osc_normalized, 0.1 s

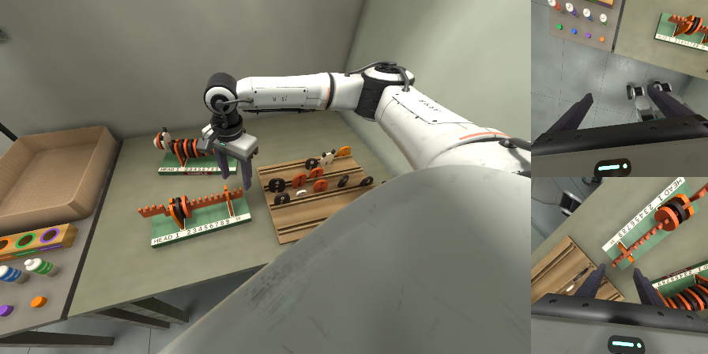R 478 -210 140, 1 0 -100, 94 35 1, 66. L 360 280 343, 0 0 -100, 0 -100 0, 128. Base. Head -38 49. Camera 131 -47 586, 51 -40 -76, -61 -79 0

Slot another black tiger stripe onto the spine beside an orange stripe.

[-0.022, -0.082, -0.016, 0.006, 0.012, 0.115, -0.04, 0.000, 0.000, 0.000, 0.000, 0.000, 0.000, -1.00, 0.000, 0.000, 0.000, 0.000, 0.000]
